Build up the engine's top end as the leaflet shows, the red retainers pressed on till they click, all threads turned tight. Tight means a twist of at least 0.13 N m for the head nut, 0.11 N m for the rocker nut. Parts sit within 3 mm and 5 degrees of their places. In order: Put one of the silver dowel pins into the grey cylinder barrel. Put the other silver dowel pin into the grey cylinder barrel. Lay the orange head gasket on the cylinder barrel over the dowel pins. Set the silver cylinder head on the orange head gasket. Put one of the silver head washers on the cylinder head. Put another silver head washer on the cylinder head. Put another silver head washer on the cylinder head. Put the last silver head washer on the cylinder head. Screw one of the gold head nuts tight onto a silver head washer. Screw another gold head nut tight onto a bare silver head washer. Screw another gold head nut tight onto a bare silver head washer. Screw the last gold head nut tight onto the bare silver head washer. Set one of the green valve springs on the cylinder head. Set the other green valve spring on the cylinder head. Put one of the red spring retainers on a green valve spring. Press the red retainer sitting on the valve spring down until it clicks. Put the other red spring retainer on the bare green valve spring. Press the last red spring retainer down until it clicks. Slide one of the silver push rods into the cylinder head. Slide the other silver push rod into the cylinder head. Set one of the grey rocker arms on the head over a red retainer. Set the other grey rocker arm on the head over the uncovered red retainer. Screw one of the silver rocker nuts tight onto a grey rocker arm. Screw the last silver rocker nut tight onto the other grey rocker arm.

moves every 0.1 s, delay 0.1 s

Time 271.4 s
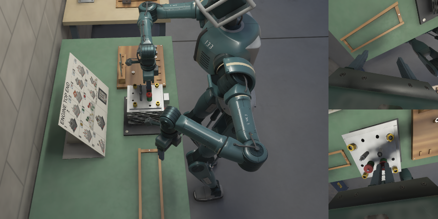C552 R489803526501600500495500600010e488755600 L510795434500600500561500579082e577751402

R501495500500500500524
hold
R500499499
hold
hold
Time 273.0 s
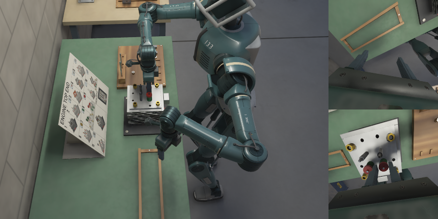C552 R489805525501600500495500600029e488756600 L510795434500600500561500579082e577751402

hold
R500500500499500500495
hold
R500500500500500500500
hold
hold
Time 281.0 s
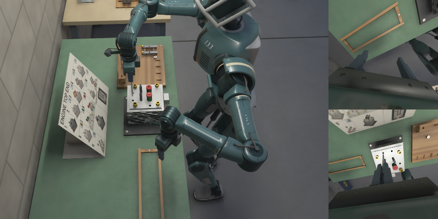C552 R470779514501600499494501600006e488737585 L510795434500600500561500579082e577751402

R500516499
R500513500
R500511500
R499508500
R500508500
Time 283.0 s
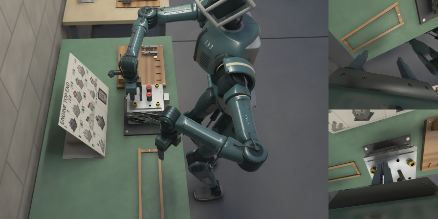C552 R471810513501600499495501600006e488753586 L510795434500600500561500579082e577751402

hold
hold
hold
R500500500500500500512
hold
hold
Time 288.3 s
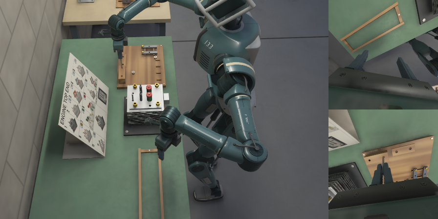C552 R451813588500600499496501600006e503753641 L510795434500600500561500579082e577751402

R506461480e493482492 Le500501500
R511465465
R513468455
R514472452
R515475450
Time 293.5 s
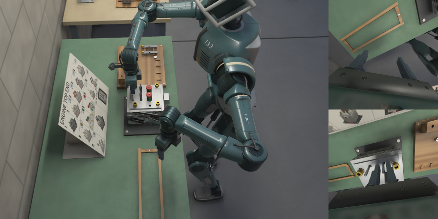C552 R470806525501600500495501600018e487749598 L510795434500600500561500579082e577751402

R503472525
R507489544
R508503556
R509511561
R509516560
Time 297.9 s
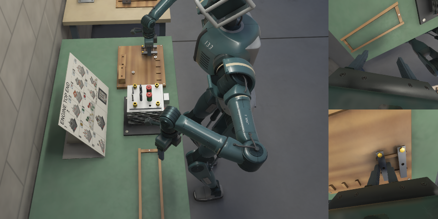C552 R487843624500600499496501600018e540756667 L510795434500600500561500579082e577751402

hold
R500500500500499500493
hold
hold
R500492498
R500483495
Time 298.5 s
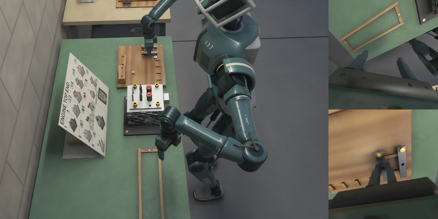C552 R487842624500600499495501600017e540755667 L510795434500600500561500579082e577751402

R499476484
R497473471e486495495
R497471459
R497470452
R497471450
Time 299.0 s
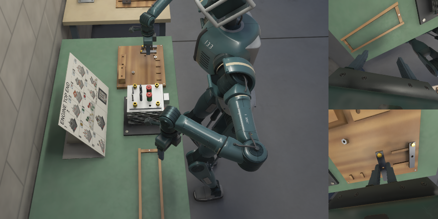C552 R486827607500600499495501600017e532754664 L509795434500600500561500579082e577751402

R496472449
R497474447
R497474447e460495471
R497475447e460493466
R497476447e462492463
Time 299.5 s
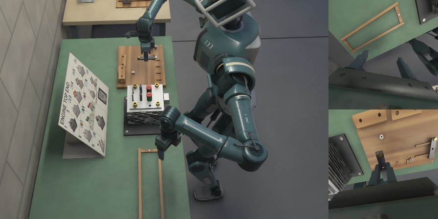C552 R484813579500600499495501600017e511752649 L510795434500600500561500579082e577751402

R497476446
R497476445
R497477445
R497478445
R497480446e479489450
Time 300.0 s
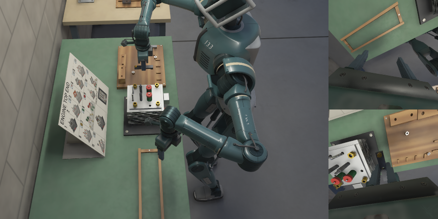C552 R482801550501600500495500600017e493748624 L510795434500600500561500579082e577751402

R497481445e483487447 Le500500500
R497482445e488487448
R498485448 Le500501500
R498489455
R498494462
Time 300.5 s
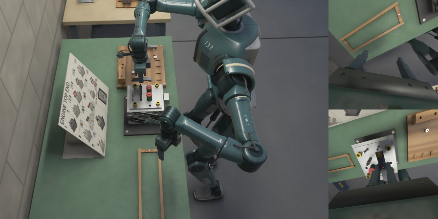C552 R481792522501600500495500600017e487742597 L509795434500600500561500579082e577751402

R498502473
R499506482
R499506492
R500502498
hold
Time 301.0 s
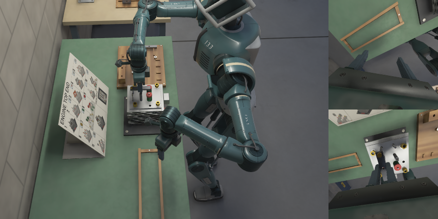C552 R480793514501600499495501600017e487743588 L510795434500600500561500579082e577751402

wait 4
R499500501
hold
hold
hold
R501506500
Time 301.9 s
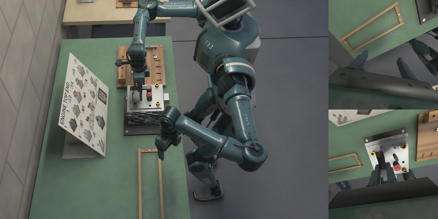C552 R480793514501600499495501600017e487743589 L510795434500600500561500579082e577751402

R501511501
R500512501
R500509500
R500508499
R500508499
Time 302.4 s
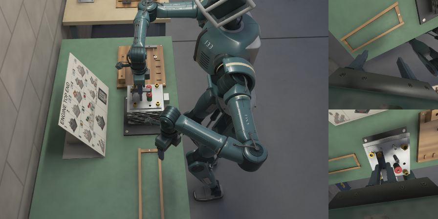C552 R480798514501600499495501600017e487746589 L510795434500600500561500579082e577751402

R500509500
R500508500
R500504500
R500501500
hold
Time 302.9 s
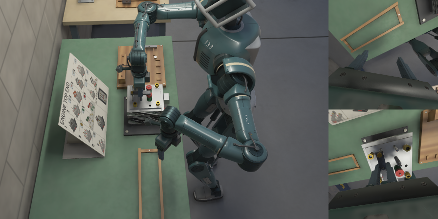C552 R480802514501600499495501600017e487747589 L510795434500600500561500579082e577751402

hold
R500501500500500499512
hold
R500500500
hold
R500494500
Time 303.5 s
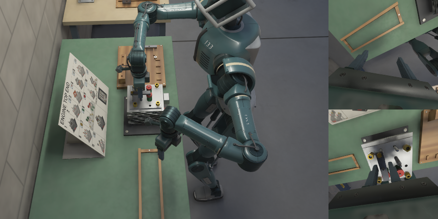C552 R480802514502600499495501600029e487748589 L510795434500600500561500579082e577751402

R500485500
R501479509500500500503
R501479526
R501486543
R502496556
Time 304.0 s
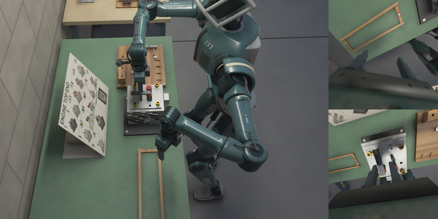C552 R480794521501600499495501600032e487744599 L510795434500600500561500579082e577751402

R503505562500500500500e510503561
R503511562e515504560 Le499499500
R502513562
R502515562
R503517562
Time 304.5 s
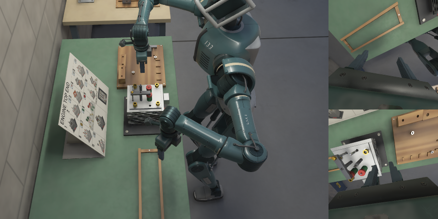C552 R482797554501600498495502600032e497747631 L509795434500600500561500579082e577751402

R503518562
R503519561
R503520562e543503543
R503520560e545502538
R502520560e546501533
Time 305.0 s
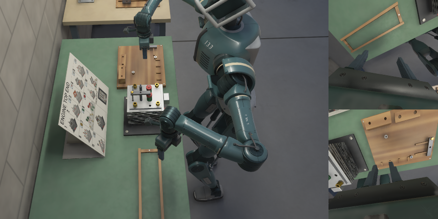C552 R484808587501600499495501600032e519751657 L510795434500600500561500579082e577750402

R503522559
R503524560
R503525559
R503526557
R503525551
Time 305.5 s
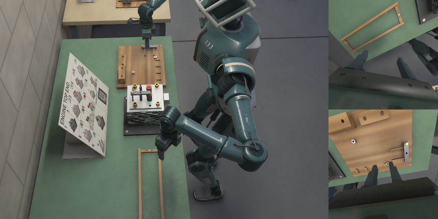C552 R485820619500600498495502600032e542751668 L510795434500600500561500579082e577751402

R502525543501501500500
R501522531
R501520521
R501514511
R500506504
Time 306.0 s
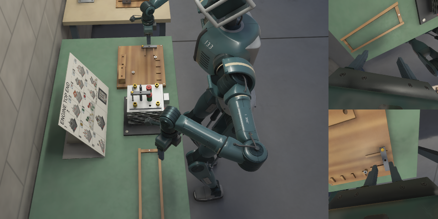C552 R486832636501600499496501600032e548751669 L510795434500600500561500579082e577751402

hold
hold
hold
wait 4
R500507499
R500515499500499501500
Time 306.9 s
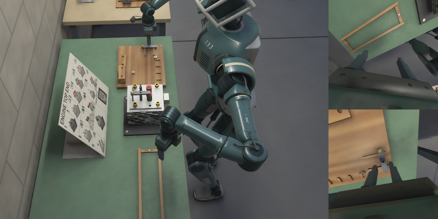C552 R486833637500600499496501600032e548752669 L510795434500600500561500579082e577751402

R500519500
R500518500
R500515500
R500511500
hold
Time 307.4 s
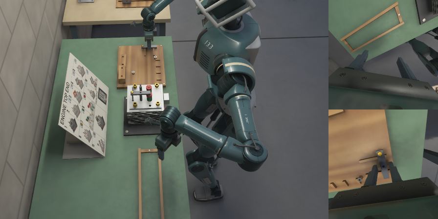C552 R486842637499600499495501600032e545754669 L510795434500600500561500579082e577751402

R500501499
R500500499500500500493
hold
R500500500500500500493
R500500500500500500493
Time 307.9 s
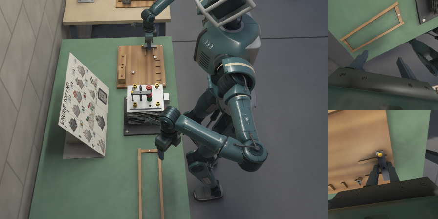C552 R486843636500600499495501600022e545754668 L510795434500600500561500579082e577751402

R500500500500500500493
R500500500500500500493
hold
R500500500500500500493
R500500500500500500504
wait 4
R500491496
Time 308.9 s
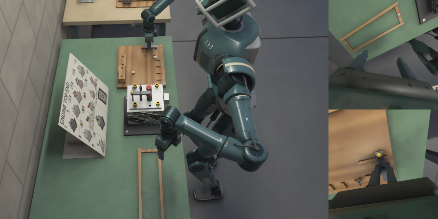C552 R486843636500600499495501600017e545754668 L510795434500600500561500579082e577751402

R499483490
R498478477
R498477463e486499496
R497475451e477499493
R496473445e469499489
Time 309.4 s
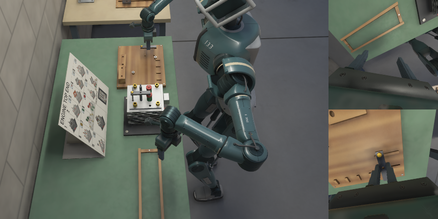C552 R485832621500600499495501600017e540753667 L510795434500600500561500579082e577751402

R496473443e465503485
R497473442e462503481
R498475442e459501477
R496474441e457498473
R496475442e456497466
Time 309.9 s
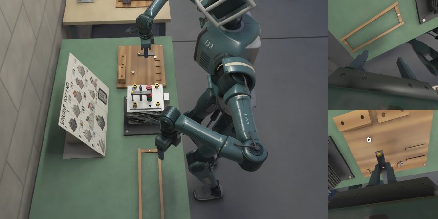C552 R484818591500600500495500600017e519753656 L510795434500600500561500579082e577750402

R497474441
R497475442
R497475441
R497477441
R497477441e471488449
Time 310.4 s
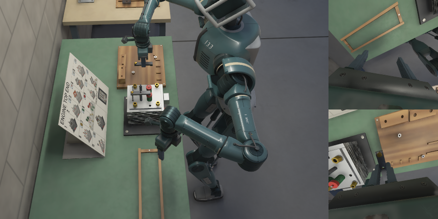C552 R482804559501600500495500600017e497751632 L510795434500600500561500579082e577750402

R497478442e476487448
R498479444e481489448
R498483449e487490452
R498487457
R498493468
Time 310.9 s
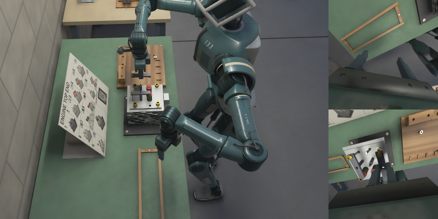C552 R480794531501600500495500600017e488745605 L510795434500600500561500579082e577750402

R499497478
R499500489
hold
R500500500
hold
R500501500
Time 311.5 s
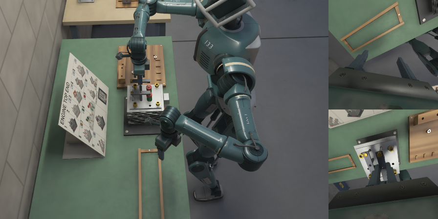C552 R480794525501600499495501600017e487744599 L510795434500600500561500579082e577750402

R500506500
R501510500
R501511500
R500509500
R500508500
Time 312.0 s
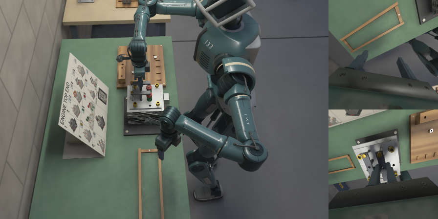C552 R480798525501600499495501600017e487747599 L510795434500600500561500579082e577750402

R500508500
R500509500
R500508500
hold
R500501500
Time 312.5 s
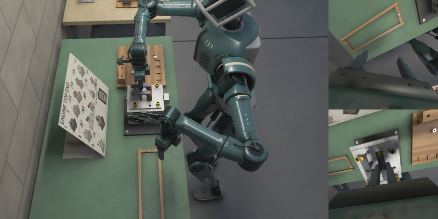C552 R480802525501600499495501600017e487749599 L510795434500600500561500579082e577750402

hold
hold
R500500500500499500512
hold
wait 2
R500495500
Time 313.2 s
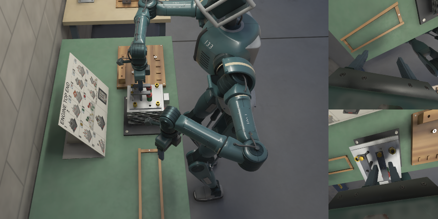C552 R480802525501600499494501600029e487749599 L510795434500600500561500579082e577750402

R500485500
R498480508500495500494
R494483524500486500500
R490496540500474500500
R488513550500462500500e509504546
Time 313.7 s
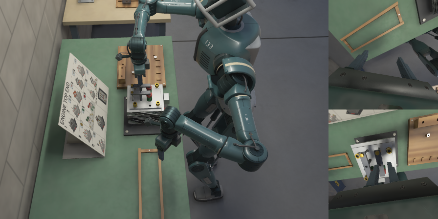C552 R478795532500600499479501598023e488746608 L510795434500600500561500579082e577750402

R487526554500456500500
R487532554500454500500
R487535552501453500500
R488536550501453500500
R488538550501453500500
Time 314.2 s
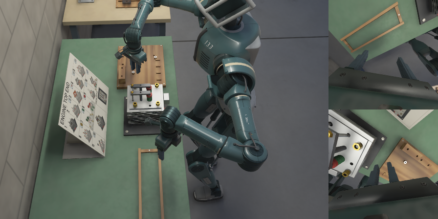C552 R472810560500600499414501552023e498754633 L510795434500600500561500579082e577751402

R489539548501454500500
R490536543501458500500e517507522
R491533537501463501500e515505518
R493527527500473501500e511505512
R496523518500485500500
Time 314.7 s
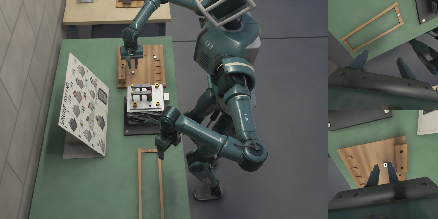C552 R466829582500600499402500479023e507758644 L510795434500600500561500579082e577750402

R498514510
R499506504
hold
hold
hold
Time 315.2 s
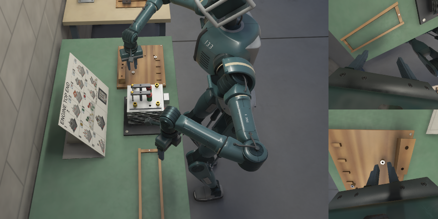C552 R466834586500600499404500472023e508759645 L510795434500600500561500579082e577750402

R501507500500499500500
R501514500
R501519500
R501518500
R501515500
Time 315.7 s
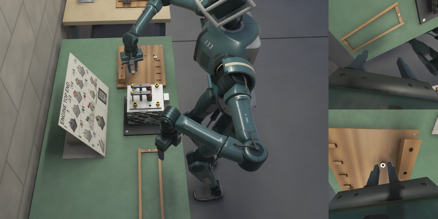C552 R466841586500600499404500471023e508763644 L510795434500600500561500579082e577750402

R500510500
R500505500
hold
hold
R500500500501500500492
hold
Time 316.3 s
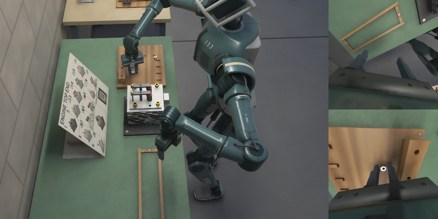C552 R466844586500600499404500471023e507764643 L510795434500600500561500579082e577750402

hold
R500500500500500500494
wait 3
R500500500500500500494
hold
hold
R500490499
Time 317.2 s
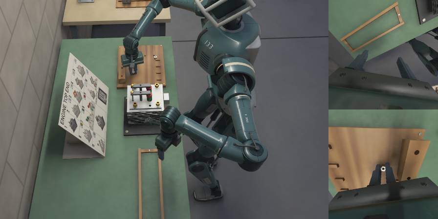C552 R466844586500600500404500471013e507764643 L510795434500600500561500579082e577750402

R500480498500498500500
R501470492500487500500
R503465485500475499500
R505459475500465499500e490481493
R506458467500459499500e486480487
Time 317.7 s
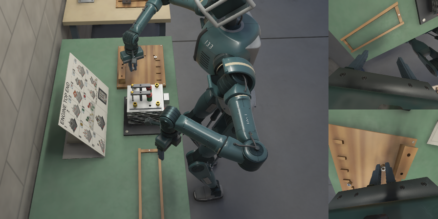C552 R467830582500600500415500448013e505757642 L510795434500600500561500579082e577750402

R508460462500457500500e483482480
R508462459500456500500e481483474
R509465457500456499500e481485471
R509467455500457499500e481484467
R509469454500457500500
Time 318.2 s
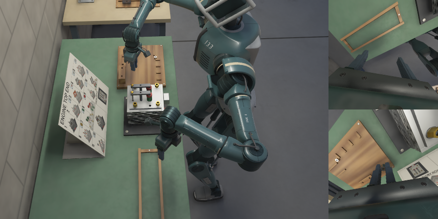C552 R471810560501600500479500402013e495748628 L510795434500600500561500579082e577750402

R509471453500456500500
R510473451500456500500
R510475451500456500500
R510478450499457500500
R510481452499459500500
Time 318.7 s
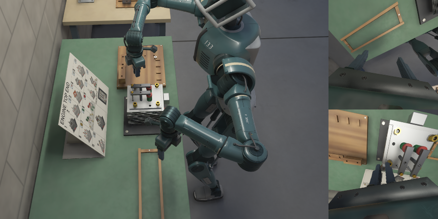C552 R476795534500600500557500418013e488742605 L510795434500600500561500579082e577751402

R509487457500464500500e497492458
R508493463500470500500e499494463
R505502474500482500500e500499475 Le499502500
R503508484499493500500
R501506493
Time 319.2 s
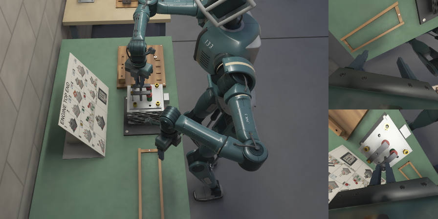C552 R480791515500600500590500457013e487740589 L510795434500600500561500579082e577751402

hold
R500500500500500500500
hold
R500501500500499500500
R501506501500496500500
R501510501500492500500
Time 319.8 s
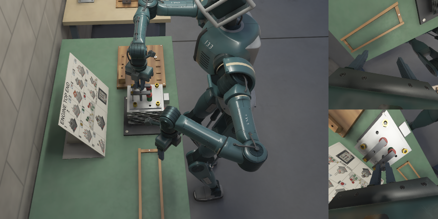C552 R480792514500600499591499459013e487741589 L510795434500600500561500579082e577751402

R500511501
R500510500500498500500
R500508500
R500506500500504500500
R500503500500524500500
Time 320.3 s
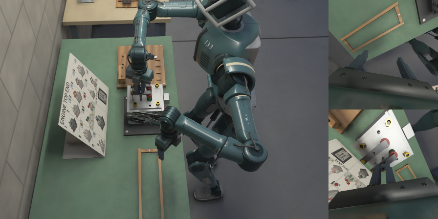C552 R480798514500600499593499464013e487744589 L510795434500600500561500579082e577751402

R501501499500545500500e500499498
R501501499500555500500
R501501499500559500500e500498498
R501501499500558500500
R500501499500558500500e501497500
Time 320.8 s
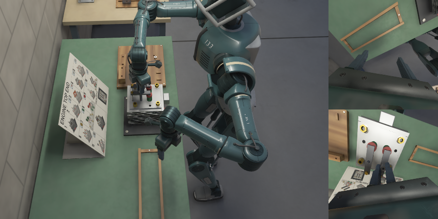C552 R481798514500600500533499405013e487743589 L509795434500600500561500579082e577750402

R500501499500559500500 Le499504500
R500501499500558500500
R500501499499559500500
R500501499499558500500
R500501500500558500500e500499499
